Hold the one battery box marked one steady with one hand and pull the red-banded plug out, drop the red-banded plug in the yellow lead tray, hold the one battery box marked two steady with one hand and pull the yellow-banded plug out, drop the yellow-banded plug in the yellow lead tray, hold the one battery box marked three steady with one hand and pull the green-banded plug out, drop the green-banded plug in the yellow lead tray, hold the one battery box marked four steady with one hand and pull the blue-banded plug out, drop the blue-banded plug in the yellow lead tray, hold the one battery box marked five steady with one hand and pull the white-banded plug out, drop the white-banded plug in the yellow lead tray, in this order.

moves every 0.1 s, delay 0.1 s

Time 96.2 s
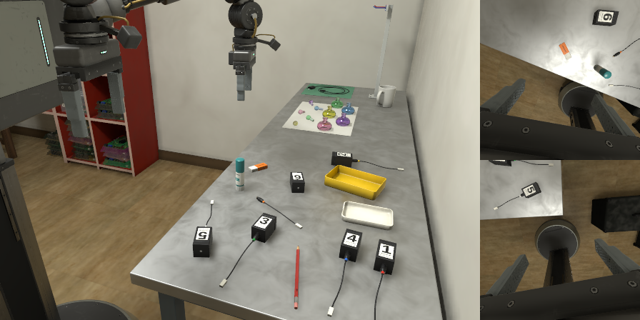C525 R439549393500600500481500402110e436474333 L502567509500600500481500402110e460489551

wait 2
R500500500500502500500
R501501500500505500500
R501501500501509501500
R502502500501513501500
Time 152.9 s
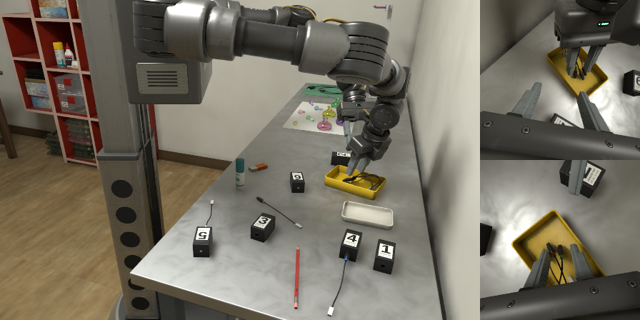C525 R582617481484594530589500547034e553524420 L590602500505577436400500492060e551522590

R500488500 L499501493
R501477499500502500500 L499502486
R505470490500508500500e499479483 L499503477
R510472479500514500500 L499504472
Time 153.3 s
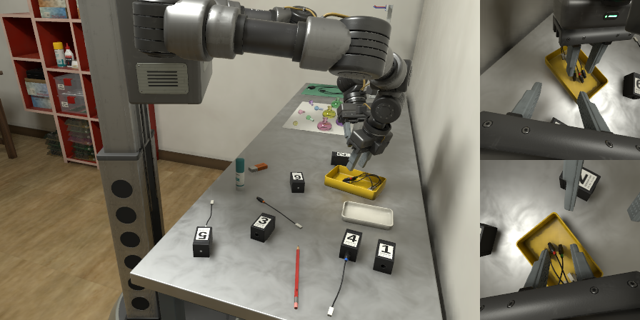C525 R582610480485594531590500543034e553520417 L590603495505577436400500492060e552524586

R514481469500517500500 L499505470
R516491466500517500500 L499504472
R515498470500514500500 L499503477
R512500478500511500500 L500502483
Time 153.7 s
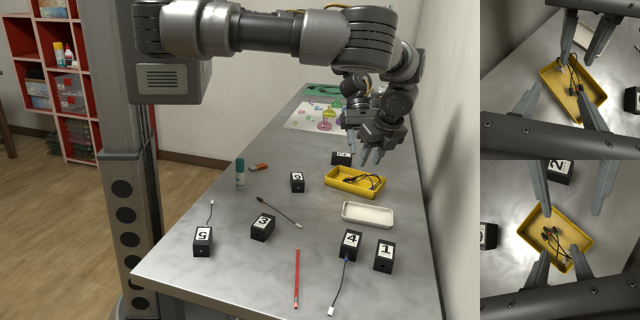C525 R588605468492594533597500523034e550517406 L590605484505577436400500492060e553526577

R507500487 L499502491
hold
L500500500
hold
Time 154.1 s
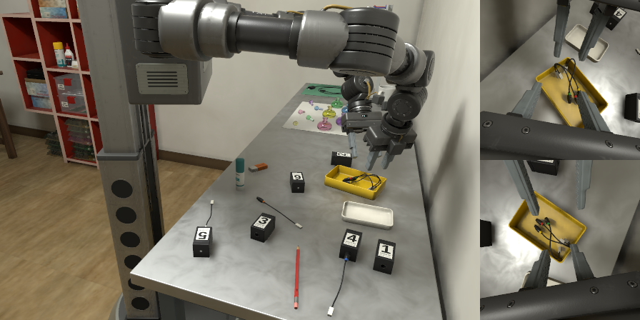C525 R590605465494594533598500518034e549517404 L590605482505577436400500492060e553527575

hold
B500500497
B500500486
B500500471
R499500498500501500500 L499500497500501500500 B500500457
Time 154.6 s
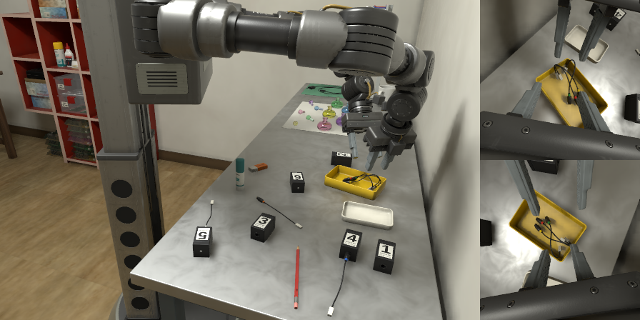C525 R589605462495594533599500515034e545517400 L590605479504576436400500495060e556527570

B500500445
R499500497 L499500497 B500500435
B500500428
B500500426
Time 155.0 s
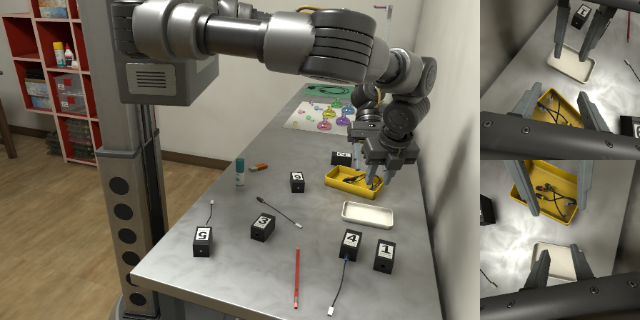C525 R580605437501594534600500498034e526517383 L584605453492576436401500512060e567527548

L499499500 B500500426
B500500429
B500500436
B500500445
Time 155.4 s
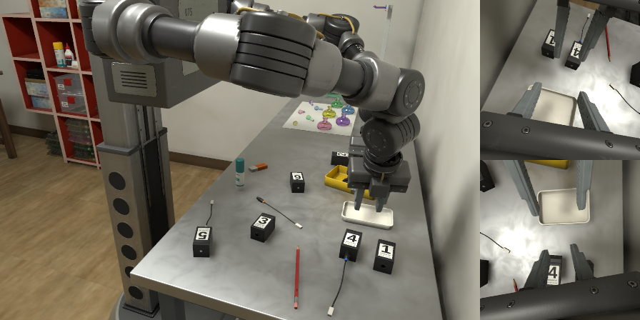C525 R564605409508594533597500477034e499517368 L571605424479577439406500533060e574527521

B500500458
R501500502 L501500502 B500500472
B500500488
R502500503 L502500503
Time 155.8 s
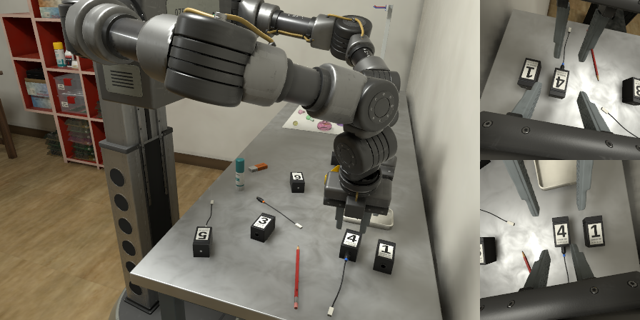C525 R553605396512594532594500466034e487517363 L561605410472577442410500543060e576527509

hold
hold
hold
hold
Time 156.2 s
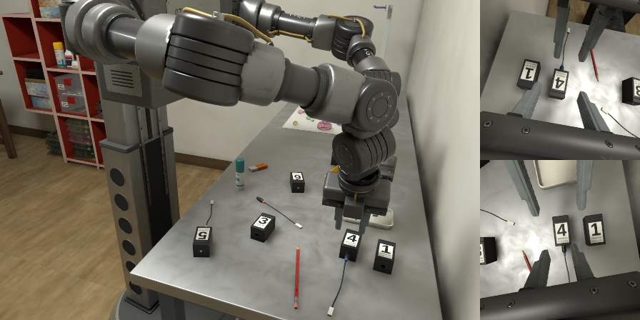C525 R553605397512594532594500466034e488517364 L562605411472576442410500543060e576527510

R499508496500503500500 L497507496
R498517492500505500500 L495516492
R497526491501507500500 L493524490
R498529492501507500500 L494526490
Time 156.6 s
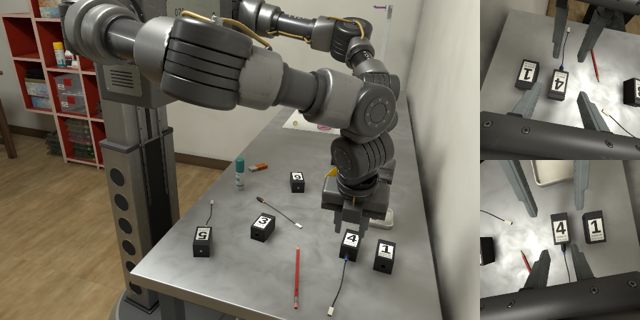C525 R553609395513594531593500462034e487521363 L561609409472577442410500543060e574530507

R500530496500506500500 L496527493
R502528501 L497526495
R502524504 L499522498
R501519504 L499517498
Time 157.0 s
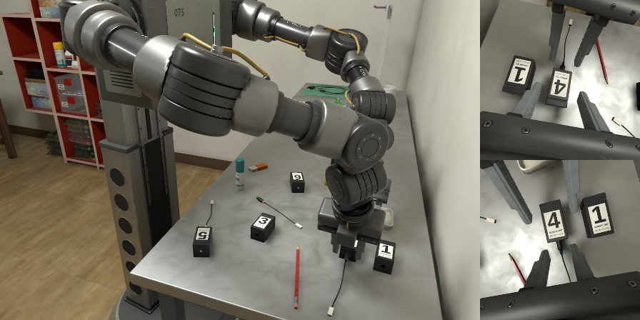C525 R553620394515594531590500456034e487529365 L559619407472577442410500543060e570538503

R500510501 L499509498
R499504500 L499504499
hold
hold
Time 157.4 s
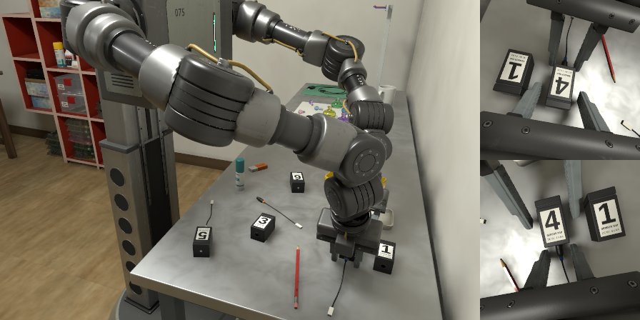C525 R553624395515594531590500456034e488531365 L559622406472577442410500543060e569539502

R500499501500500500466 L500500501500500500460
L500500500500500500460
R500500500 L500500500500500500460
L500500500500500500460
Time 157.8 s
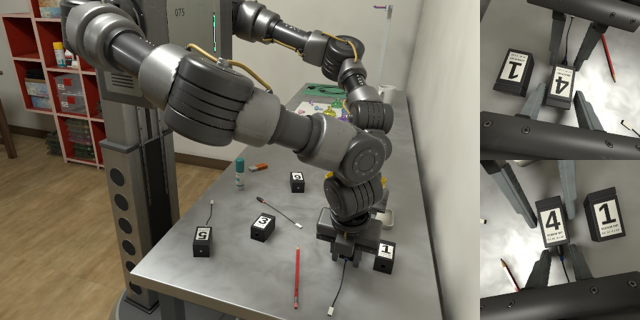C525 R553624395515594531590500456018e488531365 L559622406472576442410500543035e569539502

R500500500
hold
hold
R499500498
R498500496
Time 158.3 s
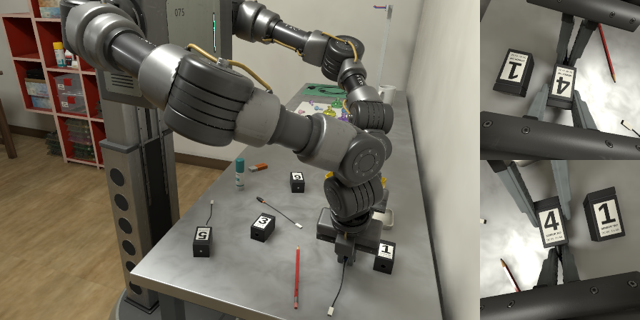C525 R553624395515594531590500456009e488531365 L559622406472576442410500543035e569539502

R496500492
R494500488
R493500485
R493500486
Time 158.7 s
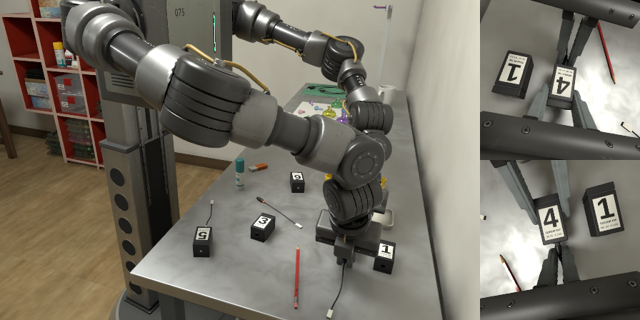C525 R551624391515594531590500456009e486530364 L559622406472576442410500543035e569539502

R497500492
R499500497
hold
hold
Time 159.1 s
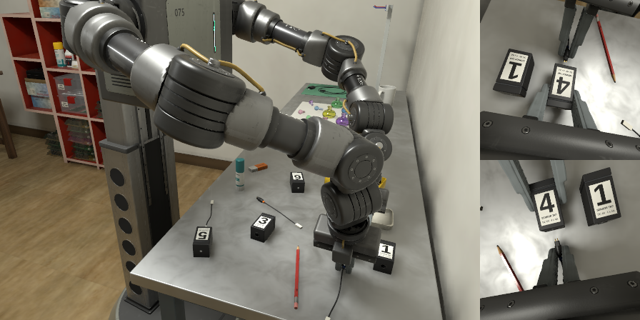C525 R551624389515594531590500456009e485530363 L559622406472576442410500543035e569539502

R500493500 L500500500500500500525
R500486500
R500477500500499500500
R499473501500497500500 L499498500
R500469501500495500500e500475497 L500490500
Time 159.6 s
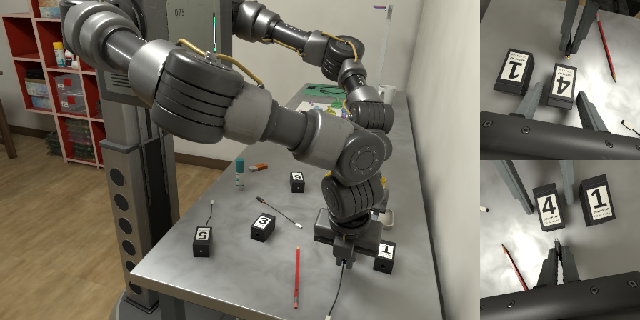C525 R551618389515594531590500457009e484526361 L559623406472577442410500543060e569539502

R500468501500492500500 L500480500501499500500
R501466501500490500500 L499471502504496500500
R500467503500490501500 L496468503507492500500e507471500
R500467505500490501500 L491471506510488500500e505470498
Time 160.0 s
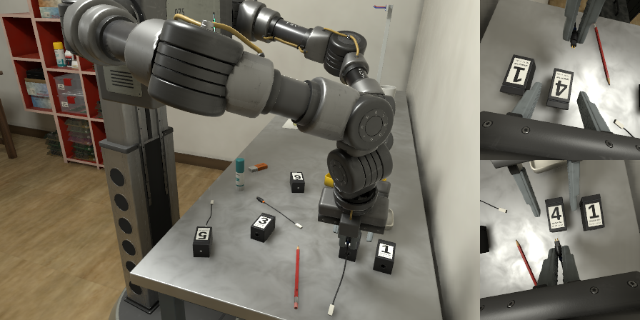C525 R551606389512594532594500467009e485516361 L559615407474578443408499540060e572532503

R500468508500490500500 L487477510511485499500
R501469513500489500500 L483484514512484499500
R501472518500490500500 L482488516511484498500
R502476522500490500500 L480491517511483498500
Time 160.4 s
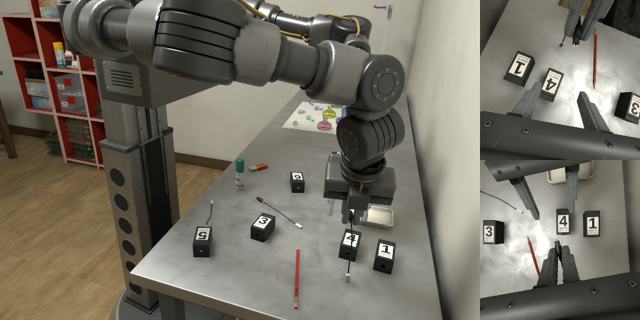C525 R551594393507594533598500480009e487508363 L554607411485586451402495521060e572524502

R502481523500491500500 L479494517510483498500
R502487523501492500500 L479496516509484498500
R502491521501493500500 L481498516508485497500e491491484
R502495517501494500500 L484498513507487497500e491489484
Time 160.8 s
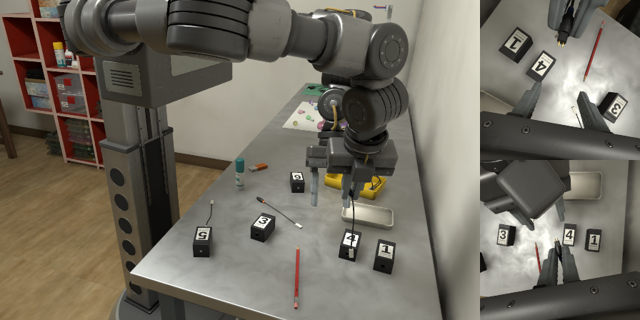C525 R552587402503594534600500491009e491504367 L546604417498592460400497499060e570521497

R501497513500496500500 L488499510505490498500
R500499508 L493500506503494499500
R500499504
hold
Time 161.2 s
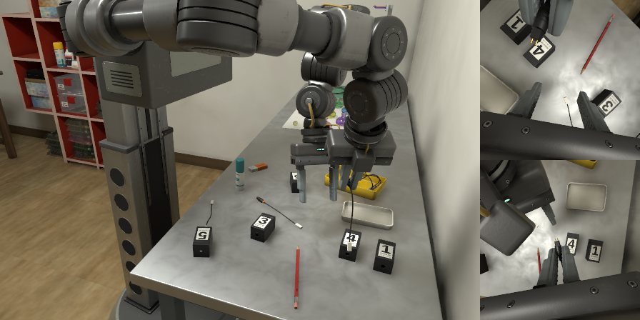C525 R552586406502594534600500496009e492504368 L542604420505594466401500486060e568519494

hold
hold
R500500500
hold
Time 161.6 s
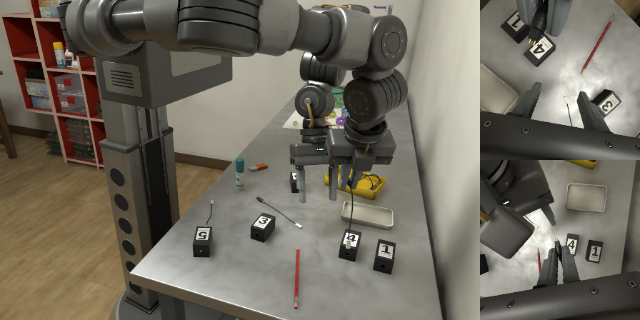C525 R552586406502594534600500496009e492504368 L542604420505594466401500486060e568519494

hold
B500500502
B500500511
B500500525
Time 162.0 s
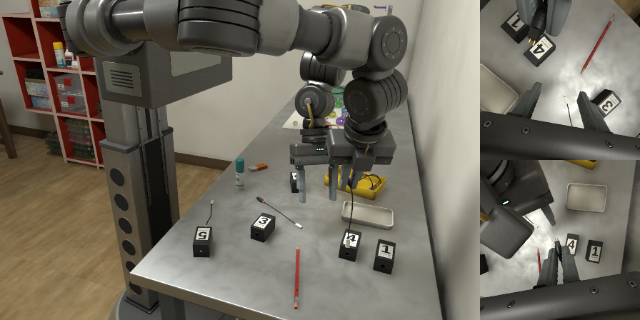C525 R552586406502594534600500496009e493504369 L542604421505594466401500486060e568519495

R501500502 L501499502 B500500540
B500500553
R502500503 B500500564
R501499502500499500500 L501500502 B500500570
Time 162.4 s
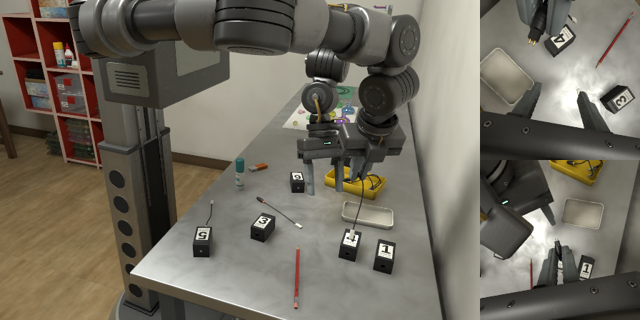C525 R563586421497594534600500509009e512504378 L551604434509594467404500474060e567518513

B500500575
B500500574
B500500573
B500500565
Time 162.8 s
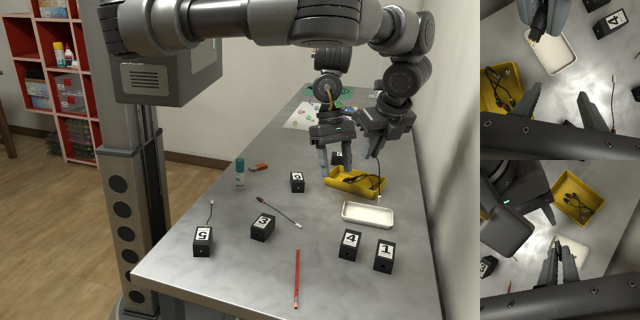C525 R578586449490594533595500531009e537504396 L563604459516594470411500454060e562519540

B500500558
L499500499 B500500545
R499500498 B500500532
L499500498 B500500516
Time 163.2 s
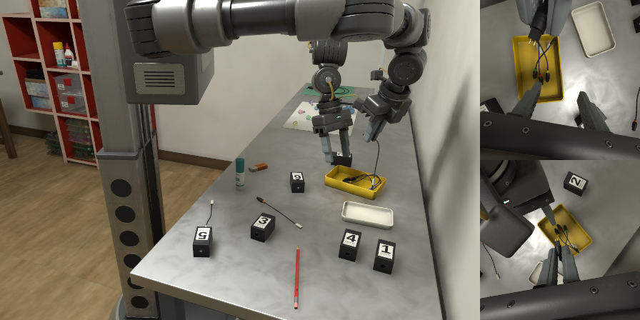C525 R584586472485594531589500545009e550503410 L568604479520594472420500440060e555519557

R500500497500501500500 L500500497
hold
hold
hold
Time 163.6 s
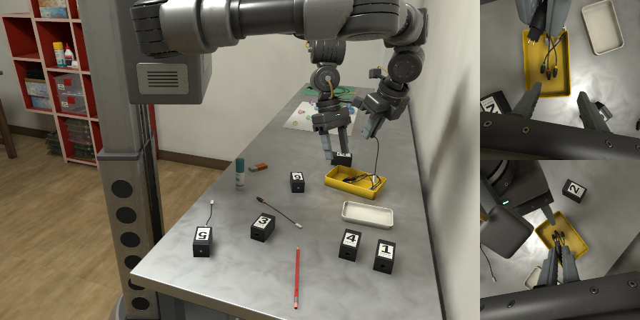C525 R584586473484594531589500546009e551504411 L568604480521594473421500439060e554519557

hold
hold
hold
hold
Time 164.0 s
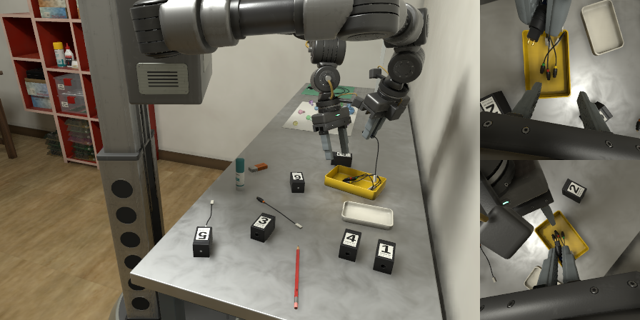C525 R584586473484594531589500546009e551504411 L568604480521594473421500439060e554519557

hold
hold
hold
hold
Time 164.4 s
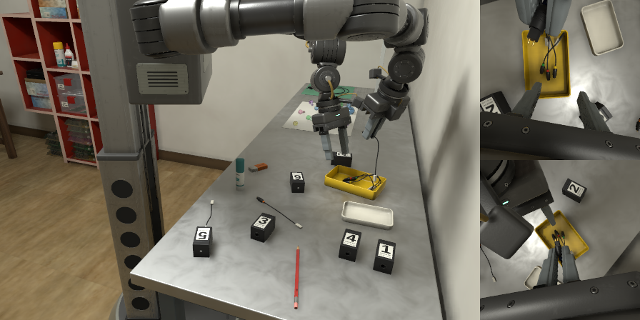C525 R584586473484594531589500546009e551504411 L568604480521594473421500439060e554519557

hold
hold
R500514501
R500529501
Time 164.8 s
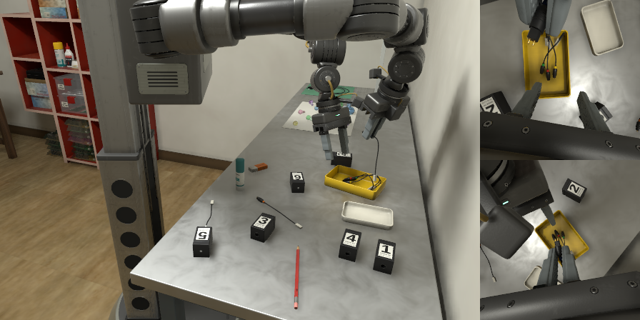C525 R584586473484594531589500546009e551504411 L568604480521594473421500439060e554519557

R499542500
R499545498
R498548496
R497546495
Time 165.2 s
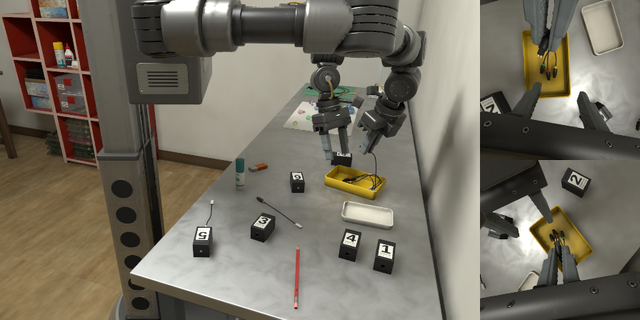C525 R584602473484594531589500546009e552515412 L568604480521594473421500439060e554519557

R497540495
R498531496
R499518497
hold
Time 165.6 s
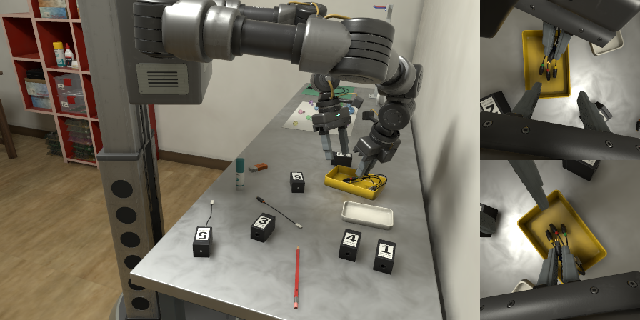C525 R583616471484594531589500546009e552524413 L568604480521594473421500439060e554519557

hold
hold
hold
hold
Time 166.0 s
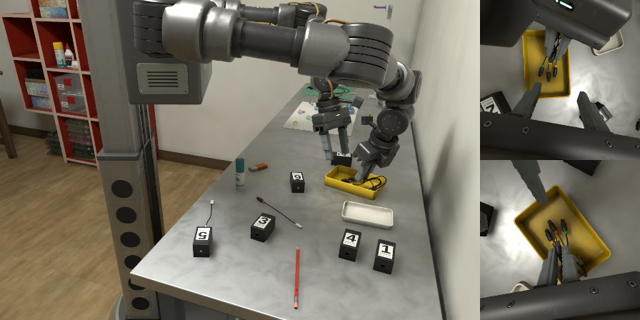C525 R583617471484594531589500546009e551524413 L568604480521594473421500439060e554519557

hold
hold
hold
R500499501500500500537 L500500500500500500474
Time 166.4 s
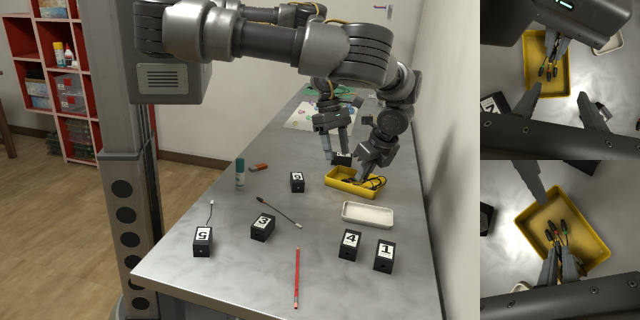C525 R583617471484594531589500546009e551524413 L568604480521594473421500439060e554519557

hold
hold
R500500500
hold
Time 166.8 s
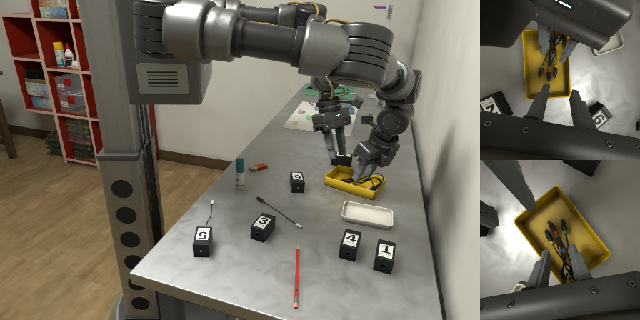C525 R583617471484594531589500546045e552524413 L568604480521594473421500439034e554519557

hold
R500495500
R500485500 L500501500
R499475498499497500500 L500502499
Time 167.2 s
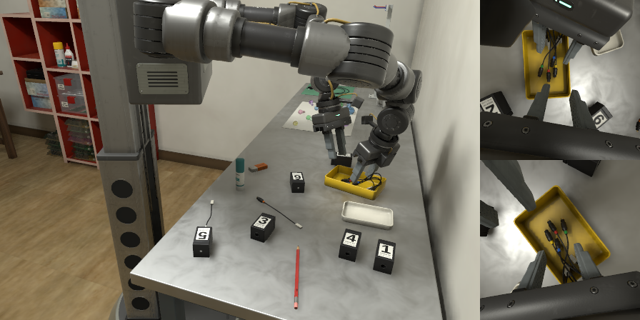C525 R583616471484594531589500546046e552523412 L568604480521594473421500439034e554519557

R496470495499493500500e502474497 L499503499
R493475491499490500500
R491485488500490500500 L500501500
R492494488500492500500 L500501500
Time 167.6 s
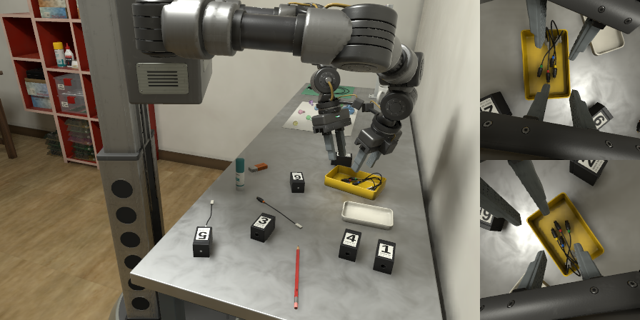C525 R582606469482594528584500554046e551514410 L568605480521594473421500439034e554519557

hold
hold
hold
hold
